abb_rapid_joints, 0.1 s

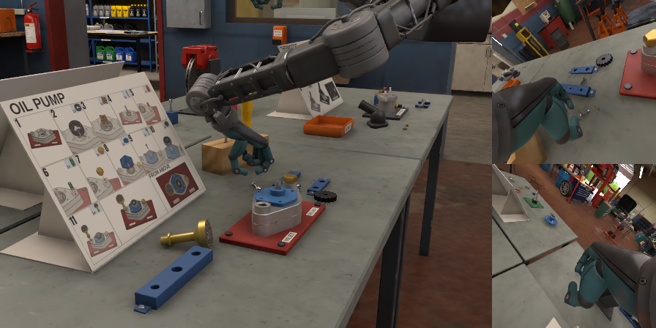R joints -1 72 28 126 72 -89 25, 441 -417 388, 1 0 -100, 100 2 1, 13, tips 17 27 107, 17 67 108, 6 43 74, -10 41 66. L joints 56 43 -78 73 100 -93 -126, 455 271 25, 0 1 -100, 89 45 1, 8, tips 17 -30 106, 18 -64 108, 6 -43 74, -10 -40 66. Torso joints 429. Base. Camera 397 1468 417, 6 -96 -29, -100 -6 1
T_ROB_R: MoveAbsJ [-0.9,71.8,28.2,126.0,72.1,-89.1,25.1], vmax, fine, tool0;
T_ROB_R: g_MoveTo 12.5;
T_ROB_R: Set_thumb [17.2,27.4,106.6];
T_ROB_R: Set_index [17.3,66.5,107.7];
T_ROB_R: Set_middle [6.4,43.3,74.3];
T_ROB_R: Set_ring [-9.9,40.5,65.9];
T_ROB_L: MoveAbsJ [55.9,43.2,-78.5,73.3,99.7,-92.7,-126.5], vmax, fine, tool0;
T_ROB_L: g_MoveTo 8.1;
T_ROB_L: Set_thumb [17.1,-30.4,106.2];
T_ROB_L: Set_index [17.6,-63.8,108.2];
T_ROB_L: Set_middle [6.1,-43.3,73.7];
T_ROB_L: Set_ring [-10.1,-40.5,65.8];
Set_torso [429.1];
Set_base [0.0,0.0,0.0];

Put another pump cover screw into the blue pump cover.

T_ROB_R: MoveAbsJ [-0.9,71.8,28.1,125.9,72.1,-89.1,25.1], vmax, fine, tool0;
T_ROB_L: MoveAbsJ [54.4,42.8,-78.7,72.3,98.9,-91.4,-127.5], vmax, fine, tool0;
T_ROB_L: g_MoveTo 8.3;
T_ROB_L: Set_thumb [17.1,-30.4,106.1];
T_ROB_L: Set_index [17.1,-63.2,108.1];
T_ROB_L: Set_middle [5.8,-43.6,73.1];
T_ROB_L: Set_ring [-10.2,-40.4,65.1];
